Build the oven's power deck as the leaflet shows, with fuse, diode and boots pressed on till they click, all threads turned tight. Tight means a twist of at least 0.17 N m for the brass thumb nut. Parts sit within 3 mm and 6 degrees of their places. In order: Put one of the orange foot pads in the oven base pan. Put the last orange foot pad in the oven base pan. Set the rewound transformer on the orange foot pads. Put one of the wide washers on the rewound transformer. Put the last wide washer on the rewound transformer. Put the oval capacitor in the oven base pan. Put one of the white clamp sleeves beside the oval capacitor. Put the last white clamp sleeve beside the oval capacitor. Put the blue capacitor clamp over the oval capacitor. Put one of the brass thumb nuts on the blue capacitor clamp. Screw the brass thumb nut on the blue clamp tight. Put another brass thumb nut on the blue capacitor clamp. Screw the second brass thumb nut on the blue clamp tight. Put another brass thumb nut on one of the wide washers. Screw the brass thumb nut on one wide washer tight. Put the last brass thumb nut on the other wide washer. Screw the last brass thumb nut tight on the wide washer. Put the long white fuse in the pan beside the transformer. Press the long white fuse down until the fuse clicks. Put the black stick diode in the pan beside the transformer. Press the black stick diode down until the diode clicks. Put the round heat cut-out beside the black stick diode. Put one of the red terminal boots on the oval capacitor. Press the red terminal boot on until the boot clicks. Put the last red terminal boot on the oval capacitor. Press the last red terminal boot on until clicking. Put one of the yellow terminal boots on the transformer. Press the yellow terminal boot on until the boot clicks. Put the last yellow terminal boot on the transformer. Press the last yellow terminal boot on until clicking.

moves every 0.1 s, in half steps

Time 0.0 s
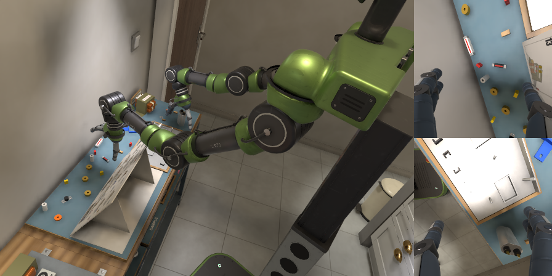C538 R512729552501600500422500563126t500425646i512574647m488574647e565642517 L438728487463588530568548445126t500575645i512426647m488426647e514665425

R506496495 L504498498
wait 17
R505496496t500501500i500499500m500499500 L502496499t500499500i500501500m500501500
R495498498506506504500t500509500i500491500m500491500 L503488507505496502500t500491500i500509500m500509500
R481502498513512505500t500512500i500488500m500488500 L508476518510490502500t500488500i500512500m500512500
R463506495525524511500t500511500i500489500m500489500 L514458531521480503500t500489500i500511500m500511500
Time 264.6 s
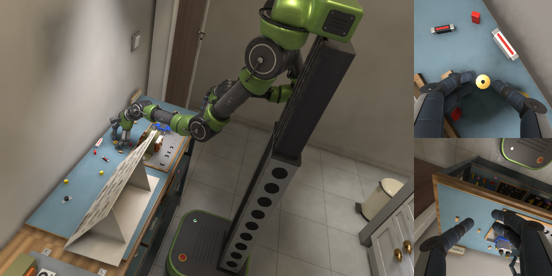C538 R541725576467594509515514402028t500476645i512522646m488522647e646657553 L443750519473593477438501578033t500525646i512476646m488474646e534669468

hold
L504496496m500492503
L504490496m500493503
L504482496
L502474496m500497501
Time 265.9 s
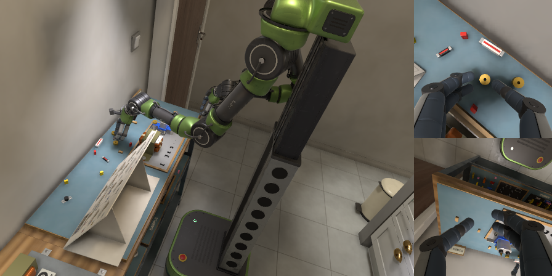C538 R541725576467594509515514402028t500476645i512522646m488522647e646657553 L443740518468593481472509596029t500523645i512478646m488477646e537671464

L502484500476602492500
L500488500472608492500
L500490500468612492500
L500494498466614492500
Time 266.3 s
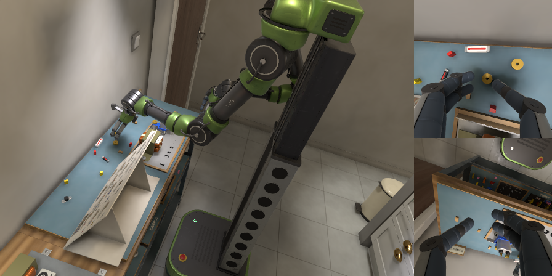C538 R541725576467594509515514402028t500476645i512522646m488522647e646657553 L443739518463592487527524593029t500524645i512478646m488477646e533669464

L500496498466614492500
L502496498464614492500
L502498498462614492500
L502498498460612492500
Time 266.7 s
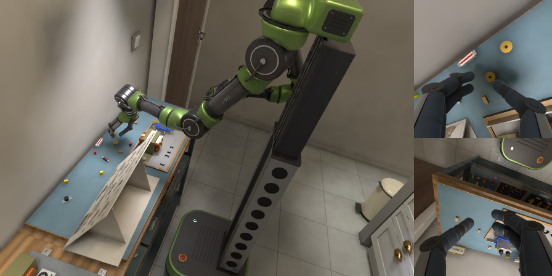C538 R541725576467594509515514402028t500476645i512522646m488522647e646657553 L443738518460591493575537555029t500524645i512478646m488477646e526666468

L502500498458612490500
L502502498458612490500
L502502498458612490500
L502502498458610490500
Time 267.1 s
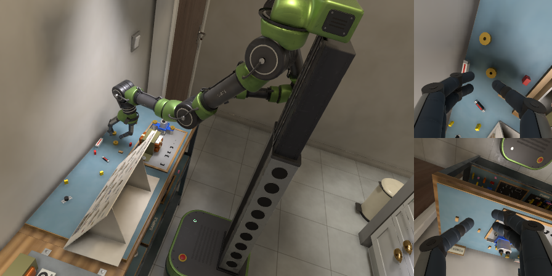C538 R541725576467594509515514402028t500476645i512522646m488522647e646657553 L443739518461592496592539495029t500524645i512478646m488477646e519661474

L502502498458610490500
L502502500458610490500
L502504498458612488500
L502504498458612488500
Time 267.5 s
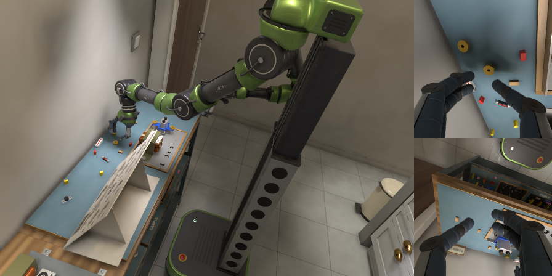C538 R541725576467594509515514402028t500476645i512522646m488522647e646657553 L443740518464593498573526437029t500524645i512478646m488477646e516656480

L502504498458612486500
L502506498460612486500
L502506498460612484500
L502506498462612482500
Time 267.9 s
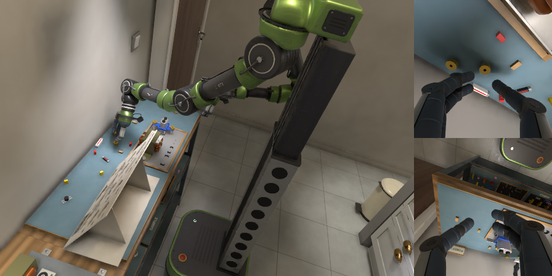C538 R541725576467594509515514402028t500476645i512522646m488522647e646657553 L443741518470595498532508406029t500524645i512478646m488477646e516654485

L502506496464612482500
L502506496466612480500
L500508496468612478500
L500508496470612476500
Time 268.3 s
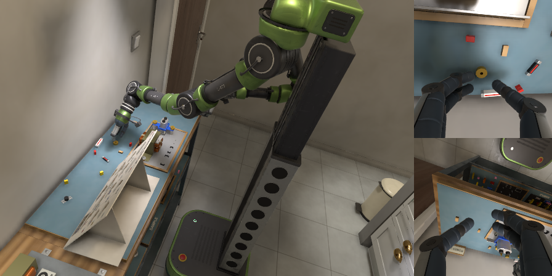C538 R541725576467594509515514402028t500476645i512522646m488522647e646657553 L443742518480598495466489407029t500524645i512478646m488477646e520657484

L500508496472612474500
L500508496474612472500
L500508496478610472500
L500508496482604470500
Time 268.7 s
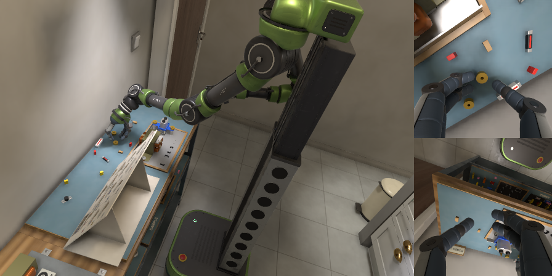C538 R541725576467594509515514402028t500476645i512522646m488522647e646657553 L443744518491599491418488443029t500524645i512478646m488477646e523660480

L498506496486592472500
L498506498490576476500
L498508498494554482500
L500508498496536486500
